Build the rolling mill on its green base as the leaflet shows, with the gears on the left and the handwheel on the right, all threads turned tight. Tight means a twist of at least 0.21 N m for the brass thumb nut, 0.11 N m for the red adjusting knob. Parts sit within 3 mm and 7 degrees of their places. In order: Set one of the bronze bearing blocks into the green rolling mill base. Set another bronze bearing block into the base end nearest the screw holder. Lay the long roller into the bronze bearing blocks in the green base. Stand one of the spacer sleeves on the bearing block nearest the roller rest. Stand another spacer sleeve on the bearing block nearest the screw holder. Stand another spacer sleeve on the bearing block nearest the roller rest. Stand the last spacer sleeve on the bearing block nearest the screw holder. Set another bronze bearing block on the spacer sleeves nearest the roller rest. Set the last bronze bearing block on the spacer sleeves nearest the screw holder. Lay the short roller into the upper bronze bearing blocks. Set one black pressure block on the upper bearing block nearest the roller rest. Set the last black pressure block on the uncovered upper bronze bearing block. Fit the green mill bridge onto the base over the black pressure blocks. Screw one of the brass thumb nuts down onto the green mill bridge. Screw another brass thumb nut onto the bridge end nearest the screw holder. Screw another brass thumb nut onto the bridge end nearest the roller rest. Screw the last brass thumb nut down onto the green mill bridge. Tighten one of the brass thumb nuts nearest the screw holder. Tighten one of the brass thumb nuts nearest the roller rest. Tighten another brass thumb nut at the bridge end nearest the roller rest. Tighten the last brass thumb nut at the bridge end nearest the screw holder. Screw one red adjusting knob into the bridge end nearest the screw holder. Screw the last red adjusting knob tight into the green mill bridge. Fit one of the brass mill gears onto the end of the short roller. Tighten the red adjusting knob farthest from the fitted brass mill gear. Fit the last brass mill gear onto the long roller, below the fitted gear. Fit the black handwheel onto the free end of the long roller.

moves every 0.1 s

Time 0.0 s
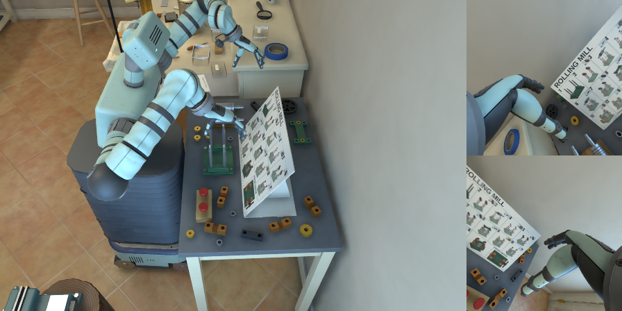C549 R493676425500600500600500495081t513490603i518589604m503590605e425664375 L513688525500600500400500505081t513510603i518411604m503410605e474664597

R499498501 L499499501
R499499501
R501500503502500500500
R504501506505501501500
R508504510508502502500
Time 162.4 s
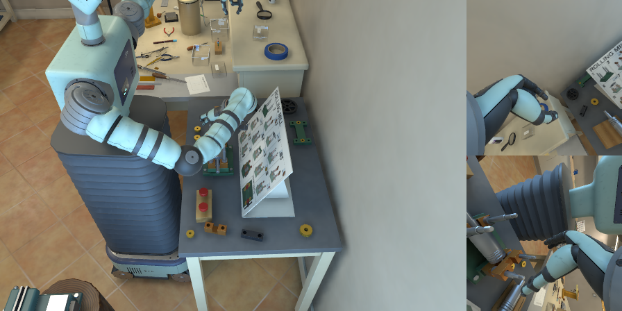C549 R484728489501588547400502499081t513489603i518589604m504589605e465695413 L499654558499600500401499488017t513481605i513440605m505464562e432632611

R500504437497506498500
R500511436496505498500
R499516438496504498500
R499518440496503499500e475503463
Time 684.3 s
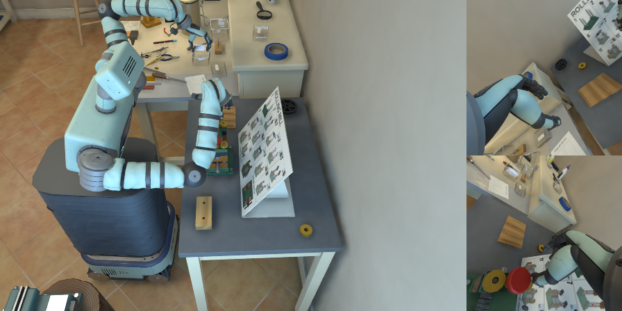C549 R492729507501600500547500588030t509511604i513570606m505536563e465730431 L465704578500600501401500486048t513491604i517431606m504430605e372674597

R499490498t504503501i500498500m500500499
R497491497t503507500i500493500m500500498
R490494490t502511499i501490499m500500497
R483497484t501497500i500501500m500500501
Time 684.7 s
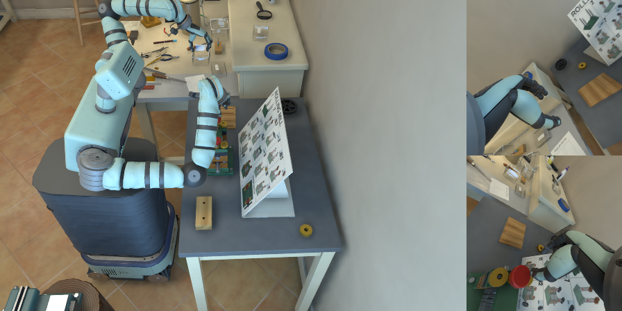C549 R490726505501600500547500588021t513517604i513564606m505536561e466728429 L465704578500600500401500486048t513491604i517431606m504430605e372674597

R480500481
R481502483i499506500e499507484
R488504490
R496506497
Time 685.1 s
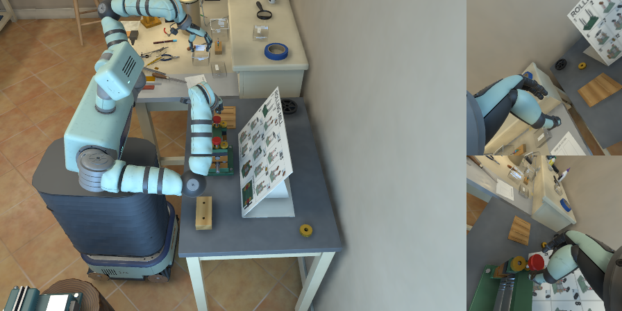C549 R483728499501600500547499588030t513510604i513569605m505536562e466730422 L465704577500600501401500486048t513491604i517431606m504430605e372674597

R499506499
R499504499
R499503499
R499502499
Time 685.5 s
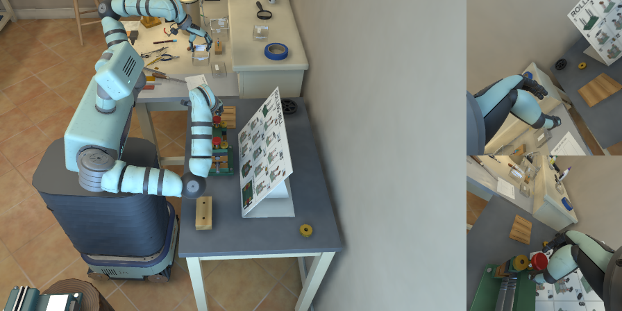C549 R483730499501600500547500588030t513510604i513569605m505536562e465732422 L465704578500600501401500486048t513491604i517431606m504430605e372674597

hold
hold
R499499501
R498499513t500496500i500504500
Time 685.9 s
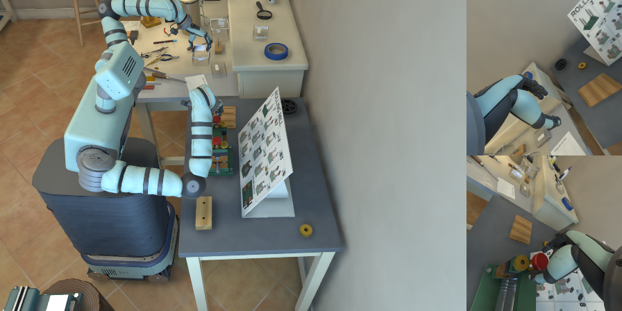C549 R483730500501600500547500588030t513510604i513569605m505536562e465733422 L465704577500600501401500486048t513491604i517431606m504430605e372674597

R497500524
R502500524500500500500e499501525
R509499519t499501500
R515499510501500500500
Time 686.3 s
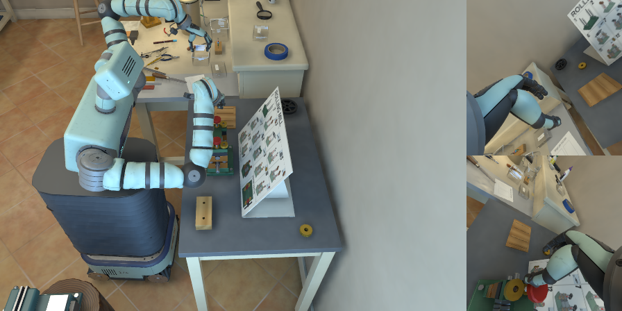C549 R485731510500600499547500588038t518504604i513572605m505536563e465732432 L465704578500600500401500486048t513491604i517431606m504430605e372674597

R518499501t495504500
R517499491t492502500
R512499482t490499500
R503499478t490494500
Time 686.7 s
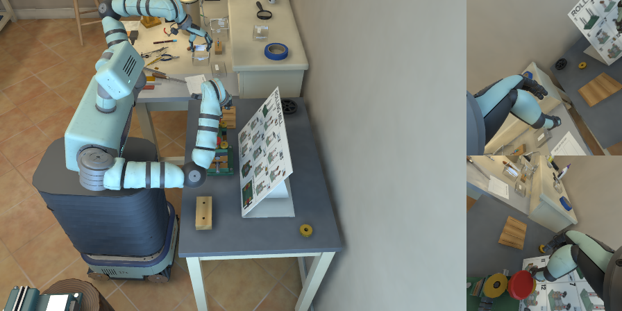C549 R491731507500600500548500588026t511516604i513573605m505536563e465731431 L465705578500600500401500486048t513491604i517431606m504430605e372674597

R492499479t493488500
R483499486t498487500
R479498496t502489499e499504496
R482498507t505494499
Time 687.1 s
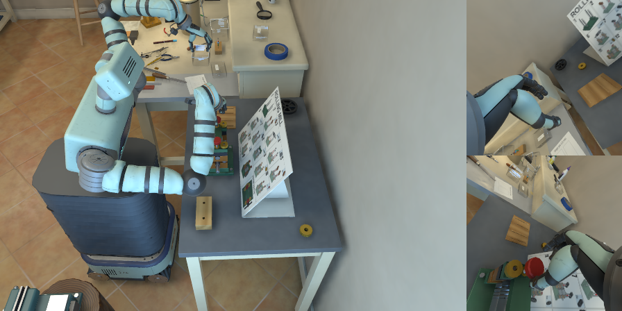C549 R485731503501600500547499588041t506501604i513573605m505536563e465733426 L465704577500600501401500486048t513491604i517431606m504430605e372674597

R488499514t506498500
R498499517t506502501
R507499516t505505501
R514499509t501508500
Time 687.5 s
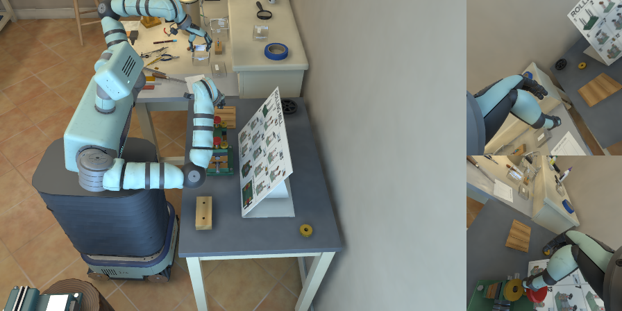C549 R485731510500600500547500588044t518498604i513573605m505536563e465732431 L465704578500600501401500486048t513491604i517431606m504430605e372674597

R518499501t498510500
R517499491t493509500
R514499484
R508499486t488498500
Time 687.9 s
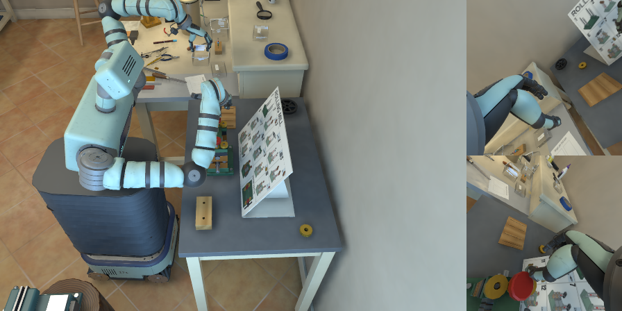C549 R491730508500600500548500588027t519515603i513573605m505536563e465731431 L465705578500600500401500486048t513491604i517431606m504430605e372674598

R502500492t490492501
Rt493490500
Rt496490500
Rt499490500
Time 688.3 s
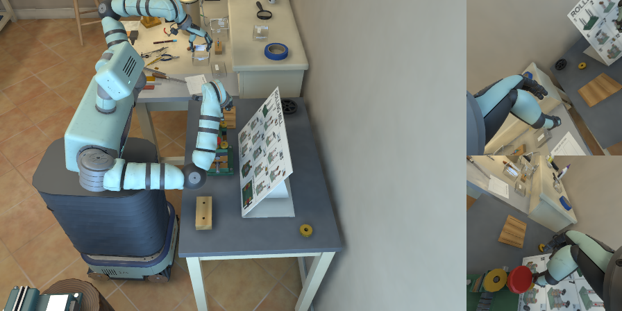C549 R492731507500600500547500588033t506509604i513573605m505536563e465732430 L465704578500600500401500486048t513491604i517431606m504430605e372674597

Rt502491500
Rt504492500
Rt506494500
Rt507495500
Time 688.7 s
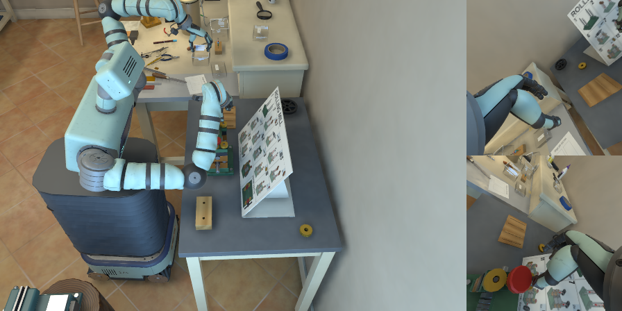C549 R492731507500600500547500588037t506505604i513573605m505536563e465732430 L465704577500600501401500486048t513491604i517431606m504430605e372674597

R498498498t508495500
Rt509496501
R497498497t510496501
R496498495t510496501
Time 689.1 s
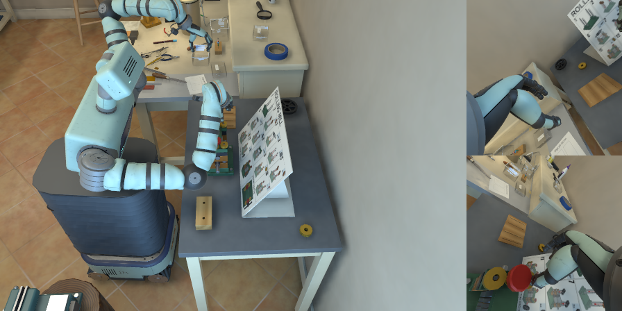C549 R492731506500600500547500588036t508506605i513573605m505536563e465732430 L465705578500600500401500486048t513491604i517431606m504430605e372674597

R496498494t511496500e499504499
R495498494t511496500
R494498494t511497499
R493498495
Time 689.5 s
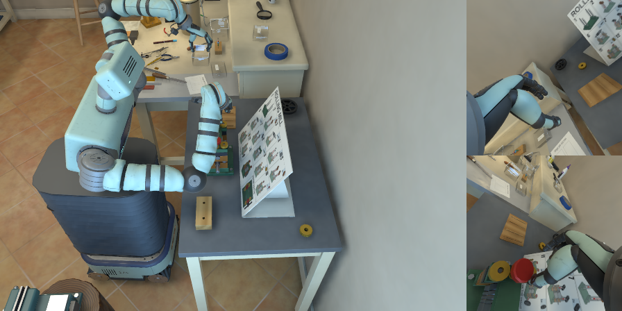C549 R491731503500600500547500588037t510505604i513573605m505536563e465733428 L465705577500600501401500486048t513491604i517431606m504430605e372674597

R493498496t512497500
R492498496t512497500
R491498497t513498500
R491498498
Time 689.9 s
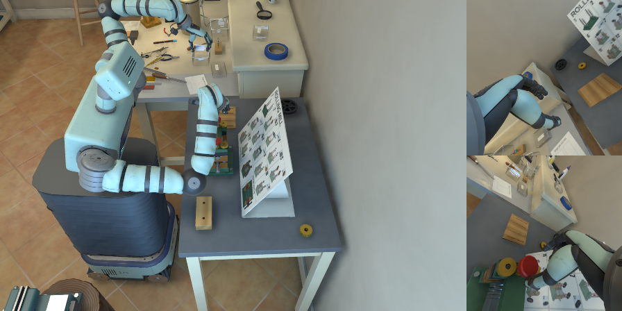C549 R489731502501600500547500588043t516499604i513573605m505536563e465733426 L465704577500600501401500486048t513491604i517431606m504430605e372674597

R493498499t509505500
R494499500t505507500
R494499501t502508500
R494499501t500508501
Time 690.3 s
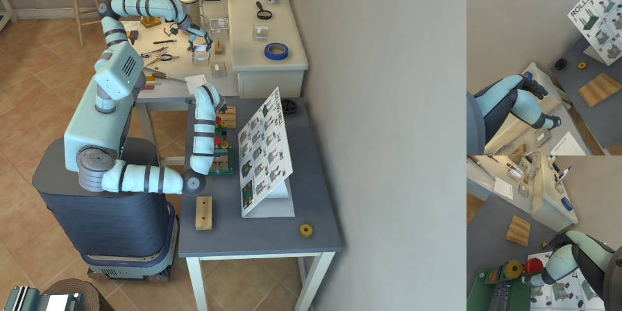C549 R486731502500600500547500588041t521501604i513573605m505536563e465733426 L465704578500600500401500486048t513491604i517431606m504430605e372674598

R495498501t498508501
R495498502t496508501
R495498503t495507500
R496498503t494507500
